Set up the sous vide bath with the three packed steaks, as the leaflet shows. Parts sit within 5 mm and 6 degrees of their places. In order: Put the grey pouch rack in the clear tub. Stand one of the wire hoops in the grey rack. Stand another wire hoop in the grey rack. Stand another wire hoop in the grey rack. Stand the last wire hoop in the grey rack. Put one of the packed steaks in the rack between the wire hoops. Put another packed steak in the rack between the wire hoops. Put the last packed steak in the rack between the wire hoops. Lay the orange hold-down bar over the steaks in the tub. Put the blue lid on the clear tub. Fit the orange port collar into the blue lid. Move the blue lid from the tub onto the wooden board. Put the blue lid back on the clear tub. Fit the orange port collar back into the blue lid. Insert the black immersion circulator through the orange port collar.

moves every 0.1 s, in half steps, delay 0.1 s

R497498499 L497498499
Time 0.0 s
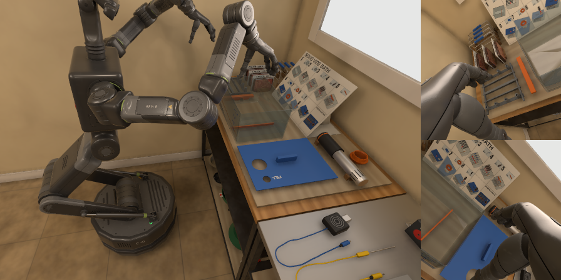C542 R547590446500600500594500535096t515488623i521606624m504606625r487607622l472604602e497593384 L495593539500600500406500465096t515512623i521394624m504394625r487393622l472396602e419578580

B502498497
B507493489
B514485479
B521477468
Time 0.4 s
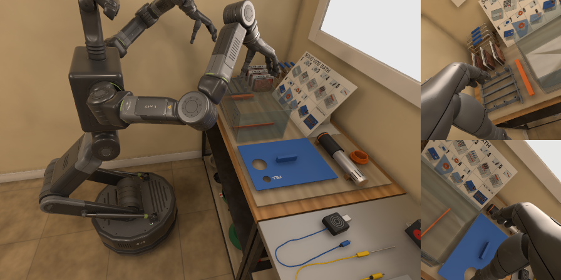C542 R548590442500600500594500533096t515488623i521606624m504606625r487607622l472604602e497593382 L499593537500600500406500467096t515512623i521394624m504394625r487393622l472396602e423578579

L508500492 B528470458
B533464449
R503500497 B536459444
B540454437
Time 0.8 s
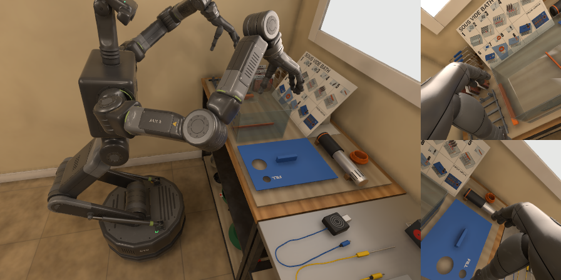C542 R562591411500600500598501520096t515488623i521606624m504606625r487607622l472604602e502593362 L526593512500600500402500480096t515512623i521394624m504394625r487393622l472396602e452578566

B542452434
B543450431
B544450431
B543451432
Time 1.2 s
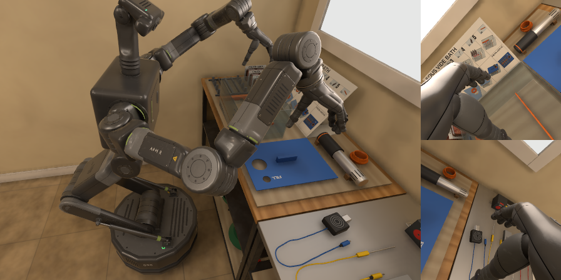C542 R574590362500600500600500499096t515488623i521606624m504606625r487607622l472604602e505593327 L559593468500600500400500500096t515512623i521394624m504394625r487393622l472396602e496578537

B541453435
B539456439
B535461445
B531465452
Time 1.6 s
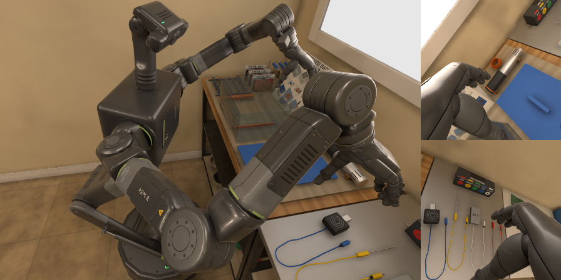C542 R575590314500600500598500480096t515488623i521606624m504606625r487607622l472604602e500593293 L581593421500600500402500520096t515512623i521394624m504394625r487393622l472396602e534578501

B525472462
B519480471
B512487480
B506494491
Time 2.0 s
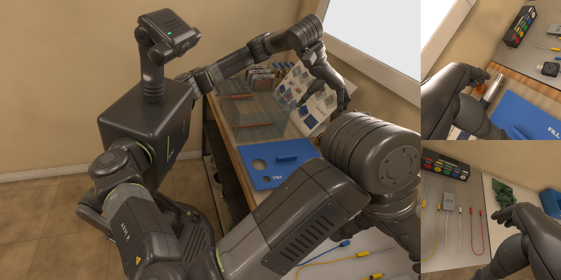C542 R571591287500600501595500469096t515488623i521606624m504606625r487607622l472604602e494593272 L589593393500600501405500531096t515512623i521394624m504394625r487393622l472396602e553578474

hold
hold
hold
hold
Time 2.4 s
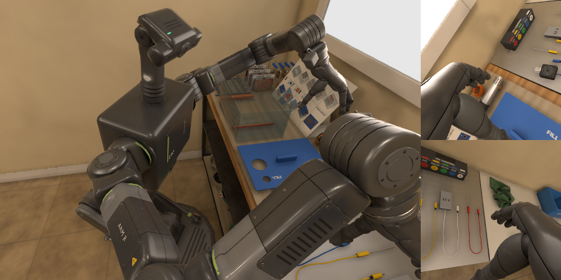C542 R570590287500600500595500469096t515488623i521606624m504606625r487607622l472604602e493592270 L589593392500600500405500531096t515512623i521394624m504394625r487393622l472396602e555578471

hold
hold
hold
hold
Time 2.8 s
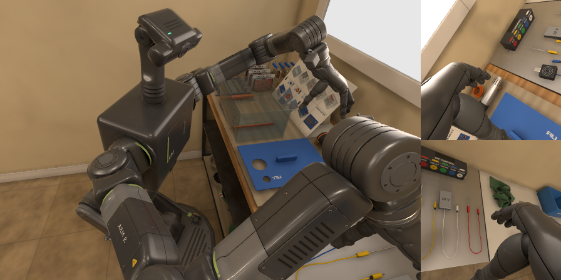C542 R571590286500600500595500468096t515488623i521606624m504606625r487607622l472604602e493593270 L589593391500600500405500531096t515512623i521394624m504394625r487393622l472396602e556578470

hold
R498498501 Li501500500r500505501
Lm501500500r500528499l501515506
Li502500500m502500500r501560478l505546502
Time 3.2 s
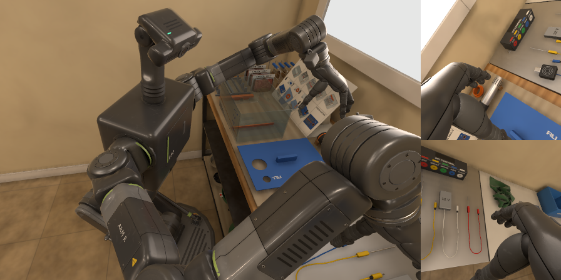C542 R571590286500600500595500469096t515488623i521606624m504606625r487607622l472604602e493593270 L589593391500600500405500531096t515512623i522395624m504394625r488396622l472396602e556578470

Lr502559452l507563478
L498498501r504535447l506548454
Ll503520458
Lr500500488l501501479
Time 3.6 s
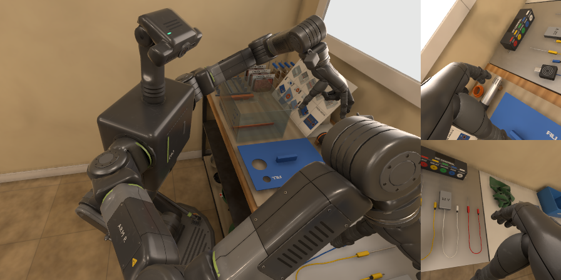C542 R571590286500600500595500469096t515488623i521606624m504606625r487607622l472604602e493593270 L589593391500600500405500531096t515512623i523394624m506394625r490460573l479463574e556578470

Lr500500497l500499493
L497496508t500496501i501507501m500504500l501499497
L491488525t500490501i501513501m500510500
L484486550t500489501i500514501m500512500
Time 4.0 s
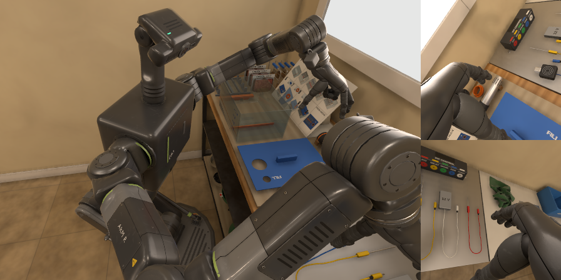C542 R571590286500600500595500468096t515488623i521606624m504606625r487607622l472604602e493593270 L589593392500600500405500531096t515510624i524399625m506396625r490460566l479461561e556578471

L477490579t500487500i500512500m500512500l500500499
L473500602t500488500i500511500m500512500
L470508614t500487500i500511500m500512500
L470514614t500486500i500511500m500512500
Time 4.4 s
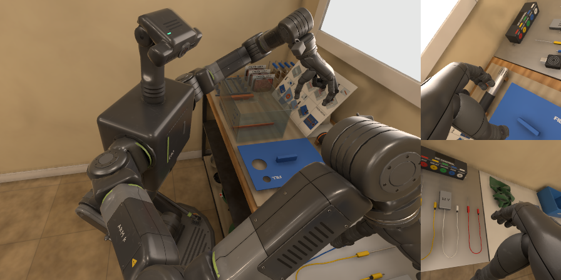C542 R571590286500600500595500469096t515488623i521606624m504606625r487607622l472604602e493593270 L585592408500600500405500531066t515494624i524415626m506412625r490460566l479461560e551581482

L469518613t500488500i500512500m500512500e441540592
L469520613t500490500i500511500m500512500e432538587
L467520613t500491500i500506500m500511500
L467522613t500498500i500504500m500505500
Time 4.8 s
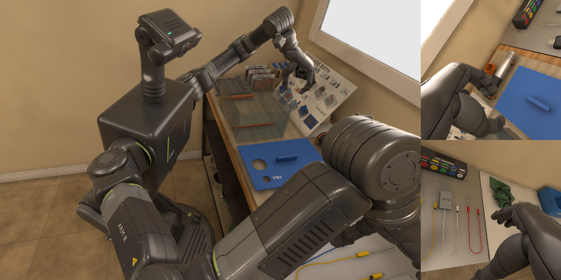C542 R571590286500600500595500469096t515488623i521606624m504606625r487607622l472604602e493593270 L579596431500600500405500531037t515480624i524429626m506427625r490460566l479461560e539589501

L468524611501496502500t500497500m500503500
L470524610501492502500t500499500i500502500
L470524610501490502500t501488497i499506498m500506498r500499498l500500499
L468524611501490502500t500498500i500500499m501501500r500499500l501500500
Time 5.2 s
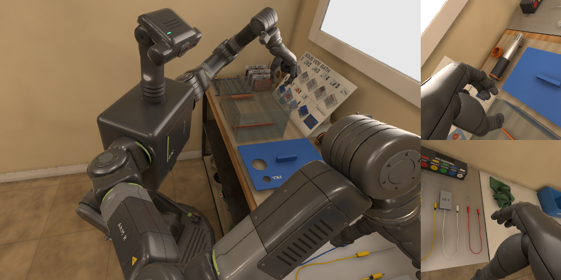C542 R571590286500600500595500469096t515488623i521606624m504606625r487607622l472604602e493593270 L573601454500600500404500528030t515477624i524432626m506431625r490460566l479461559e523599515

L467526609502490504500i500499500
L469526608502490504500m500497501r500500501l500500501
L470528610501488502500e418544521
L469528608501488502500e419544514
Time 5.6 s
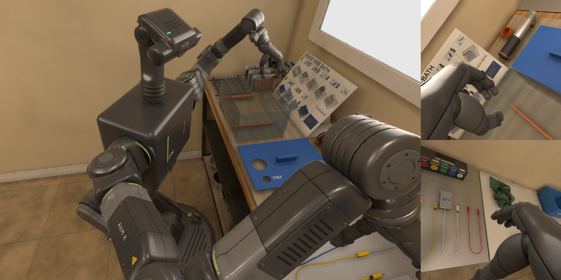C542 R571590286500600500595500469096t515488623i521606624m504606625r487607622l472604602e493593270 L567607476498600500402498521027t515474624i524432625m506432625r490459566l479461560e505608523

L469530608501488502500e427540507
Re501500502 L470530610501488502500e430538503
L471530607501488502500
L471532607502488504500
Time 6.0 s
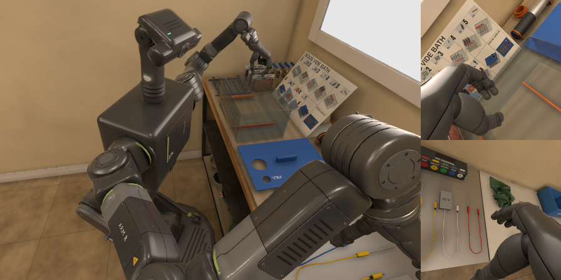C542 R571590286500600500595500469096t515488623i521606624m504606625r487607622l472604602e493593270 L561613499497600499401497513028t515475624i524432625m506431625r490460566l478461560e489617525

L471536607502486504500
L470534606502486504500e456522494
Re497496499 L472532605503486501500e463522494
L470534606501488502500e465518493
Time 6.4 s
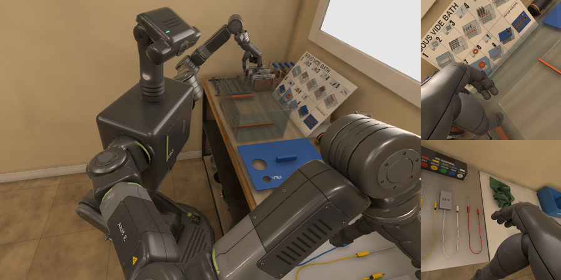C542 R571590286500600500595500469096t515488623i521606624m504606625r487607622l472604602e493593270 L555621521494600499400494504028t515475624i524432625m506431625r490460566l478461560e478622524

L472536605501488502500e472510494
L470540606502488504500e476508495
L472540605503486503500e483506496
L472540605503488501500e486502497
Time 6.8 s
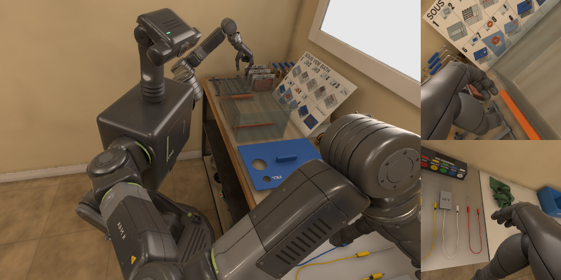C542 R570590286500600500595500468096t515488623i521606624m504606625r487607622l472604602e493593270 L549629542492600498400492495028t515475624i524432625m506431625r490460566l478461560e472625523

L471544603501488502500e493500499
L472546600501488502500e502502499
L474550600503488501500
L475556597503490503500
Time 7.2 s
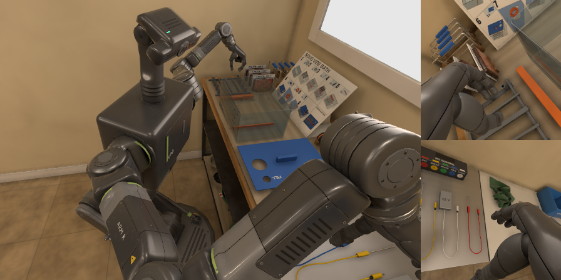C542 R570590286500600500595500469096t515488623i521606624m504606625r487607622l472604602e493592270 L543638564491600497401491487028t515475624i524432625m506431625r490460566l478461560e471625522

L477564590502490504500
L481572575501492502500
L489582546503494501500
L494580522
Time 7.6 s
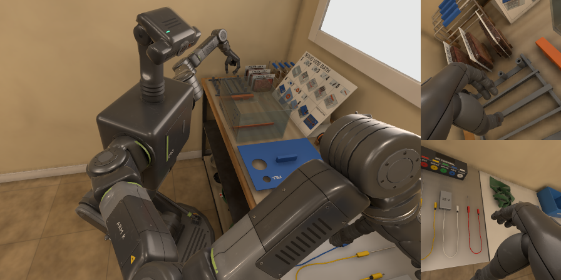C542 R570590286500600500595500469096t515488623i521606624m504606625r487607622l472604602e493593270 L539653581490599497402489481028t515475624i524432625m506431625r490460566l478461560e474625523

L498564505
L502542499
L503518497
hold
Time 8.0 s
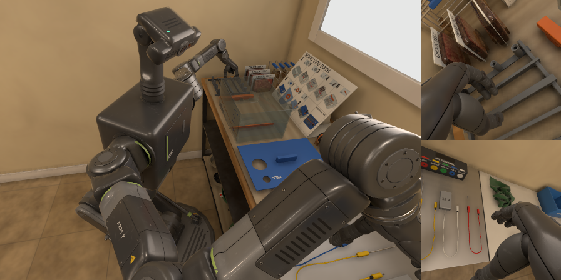C542 R570590286500600500595500469096t515488623i521606624m504606625r487607622l472604602e493593270 L538665583489599498403489480028t515475624i524432625m506431625r490460566l478461560e473629522

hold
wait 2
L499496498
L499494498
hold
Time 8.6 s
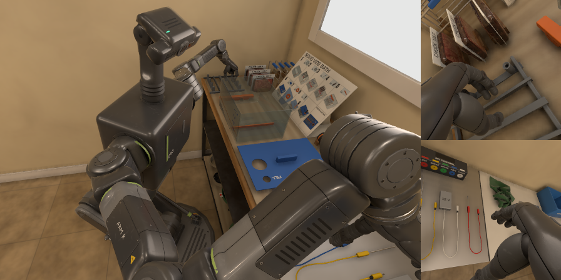C542 R570590286500600500595500468096t515488623i521606624m504606625r487607622l472604602e493592270 L538665583490599498403489480028t515475624i524432625m506431625r490460566l478461560e473629522

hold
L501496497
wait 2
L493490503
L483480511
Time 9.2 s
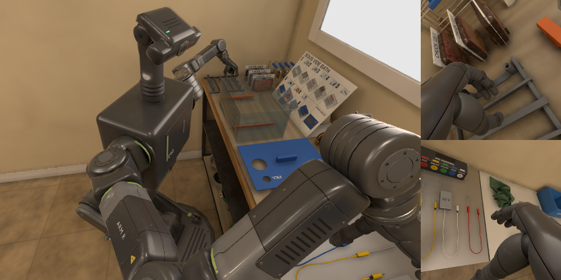C542 R570590286500600500595500469096t515488623i521606624m504606625r487607622l472604602e493592270 L538665583490599498403489480028t515475624i524432625m506431625r490460566l478461560e473629522

L471482523
L461492531
L463504531
L475514519
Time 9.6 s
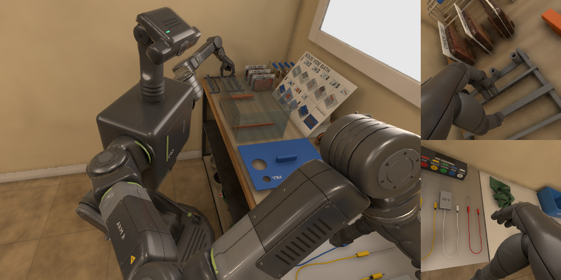C542 R570590286500600500595500469096t515488623i521606624m504606625r487607622l472604602e493592270 L532663588490599498403489480028t515475624i524432625m506431625r490460566l478461560e474627522

L489512509
L496504502500498500500
hold
hold
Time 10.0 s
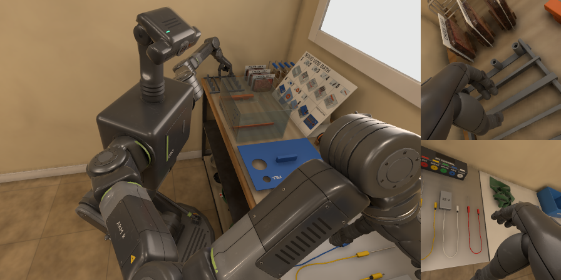C542 R570590286500600500595500469096t515488623i521606624m504606625r487607622l472604602e493593270 L530665590490599498403490479028t515475624i524432625m506431625r490460566l478461560e474626523

hold
L501518497
L500536496500502500500
L500544496
L501538497
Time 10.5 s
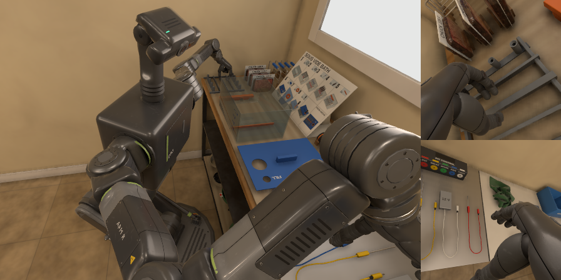C542 R570590286500600500595500468096t515488623i521606624m504606625r487607622l472604602e493593270 L530668590490599498403489479028t515475624i524432625m506431625r490460566l478461560e474628522

L499524498
hold
hold
hold
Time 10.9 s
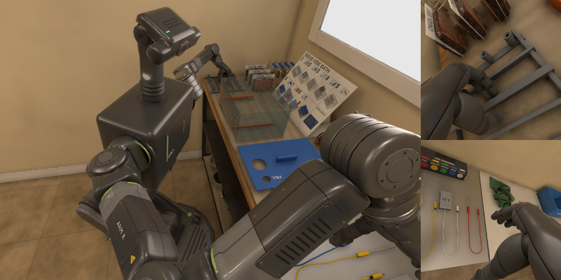C542 R570590286500600500595500469096t515488623i521606624m504606625r487607622l472604602e493592270 L530674590490599498403490480028t515475624i524432625m506432625r490460566l478461560e474630522

Lt500494500i500504500m500505500
hold
Lt500494500i500505500m500505500
Lt500495500i500505500m500505500
Lt500496500i500505500m500505500
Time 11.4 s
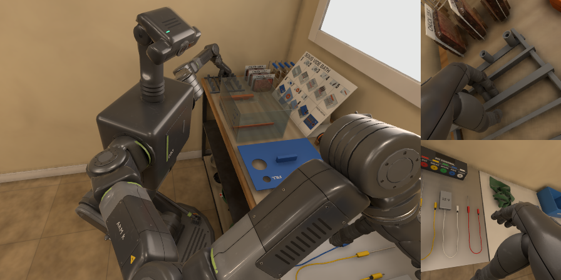C542 R570590286500600500595500468096t515488623i521606624m504606625r487607622l472604602e493592270 L530674590490599498403490480018t515469624i524436625m506436625r490460566l478461560e474630522

Lt500496500i500505500m500505500
Lt500496500i500505500m500505500
Lt500499500i500502500m500501500
Lt500494498i499502499m500502498r500500499l501500499
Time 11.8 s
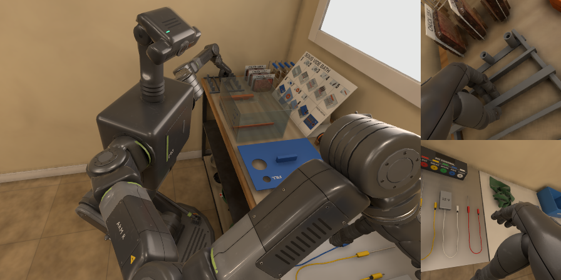C542 R570590286500600500595500469096t515488623i521606624m504606625r487607622l472604602e493592270 L530674590490599498403490480010t515466625i524441626m506441626r490460566l478461560e474630522

Lt501488496i499504498m500504497r500500497l501500497
Lt501485495i499506498m500507497
Lr500500497l501500497
Li499507497r500500497l501500497
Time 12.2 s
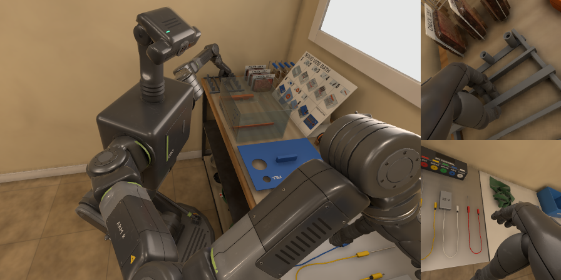C542 R570590286500600500595500469096t515488623i521606624m504606625r487607622l472604602e493592270 L530674590490599498403490480008t515464624i524441625m506441625r490460563l479461557e474630522

Lt501486495
L501486497i499507498r500500497l500500498
L501466497r500500497l500500498
L501436497
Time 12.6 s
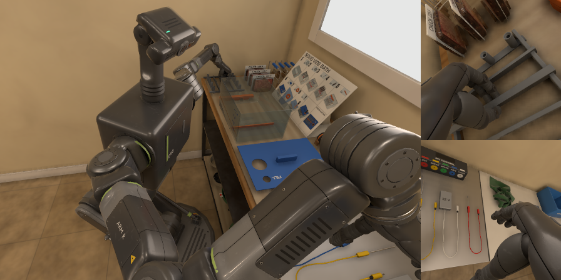C542 R570590287500600500595500469096t515488623i521606624m504606625r487607622l472604602e493593270 L530673590490599497403490480007t515464624i524442625m507442625r490460560l479461554e474630522

L501406497r500499497l500499498
L501388497
L502380495
L507386480e509462505
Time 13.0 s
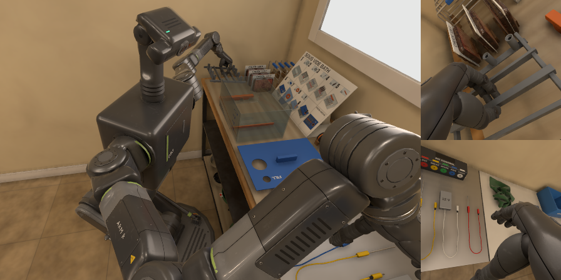C542 R570590286500600500595500468096t515488623i521606624m504606625r487607622l472604602e493593270 L530655590490599498403490480007t515464624i524441626m507441626r491459557l479460552e474623523

L514394455t501487496m499508496r499499499l500499499
L521410431
L526424411
L528440400r500498499l500499499
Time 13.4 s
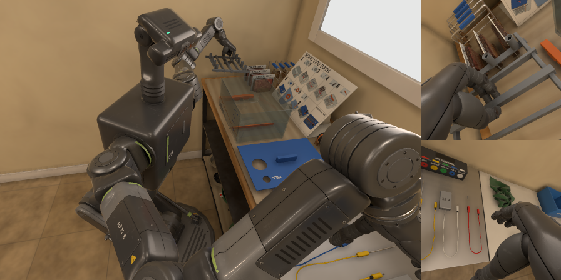C542 R570590286500600500595500469096t515488623i521606624m504606625r487607622l472604602e493593270 L533635580490599498403490480007t515464624i524442626m506442625r490458556l478459551e473618524

L532450394
L533458393
L536464388
L534468388
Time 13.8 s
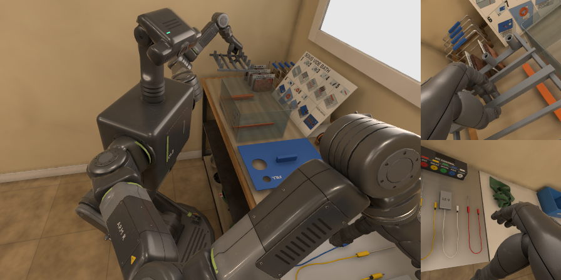C542 R570590286500600500595500468096t515488623i521606624m504606625r487607622l472604602e493593270 L539626559490599498403490479007t515464624i524442626m506442625r490457555l478458550e469619523

L534474388e491490499
L535476386
L535482386
L536486383
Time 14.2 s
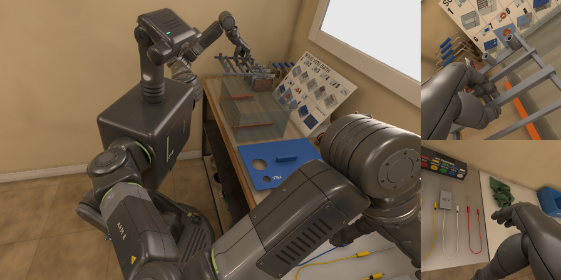C542 R570590286500600500595500469096t515488623i521606624m504606625r487607622l472604602e493593270 L546621537490599498403490479007t515464624i524442626m506442625r490457555l478458550e467618523

L536492383
L534498388e531494507
L532506394e537494506
L526516416
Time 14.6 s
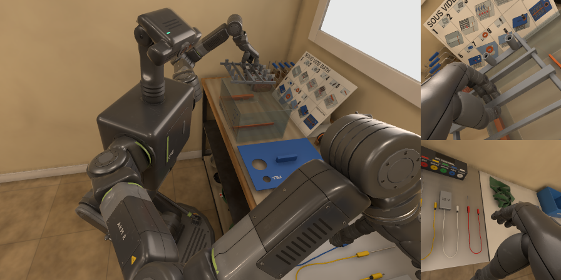C542 R571590286500600500595500469096t515488623i521606624m504606625r487607622l472604602e493593270 L553620514490599498403490480007t515464624i524442626m506442625r490457555l478458550e472616524

L517522443
L508520468
hold
L498500496
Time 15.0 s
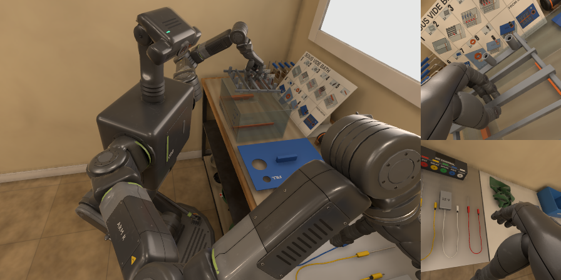C542 R571590286500600500595500469096t515488623i521606624m504606625r487607622l472604602e493592270 L556625504490599498403490480007t515464624i524442626m506442625r490457555l478458550e476615525

Lt502487496i498508497m500507497
hold
L499500498
L499514498499500498500
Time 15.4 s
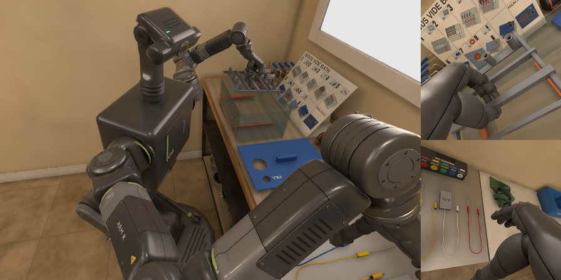C542 R571590286500600500595500469096t515488623i521606624m504606625r487607622l472604602e493592270 L556625504490599498403490480007t516464624i524442626m507442625r490457555l478458550e475615525

L497534499498502496500
L497560499498502496500e462520492
L497580499e455524491
L500590500e457516490
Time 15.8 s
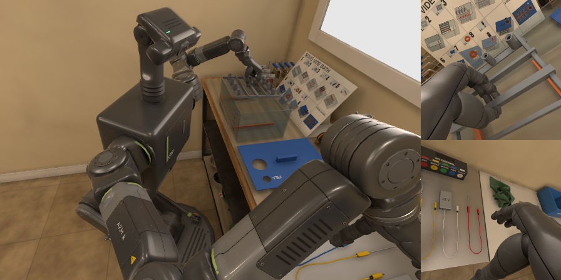C542 R571590286500600500595500468096t515488623i521606624m504606625r487607622l472604602e493592270 L556634504491600497402491480007t516464624i524442626m507442625r490457555l478458550e471617524

L500592500e461514490
L499594498e470514491
L499590498e473510492
L497578499e480510493
